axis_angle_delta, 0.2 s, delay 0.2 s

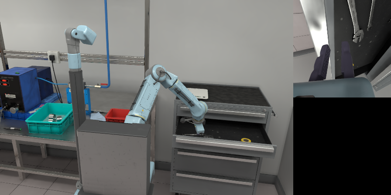R 496 -334 132, 40 -2 -92, 89 26 38, 23. Base. Camera -994 -258 899, 92 15 -35, 17 -99 1

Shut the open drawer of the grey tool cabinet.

position: -9.0 -0.6 -1.5; rotation: -0.02 -1.00 0.00 10.6; gripper: 2.4
base: 0.0 0.0 0.0
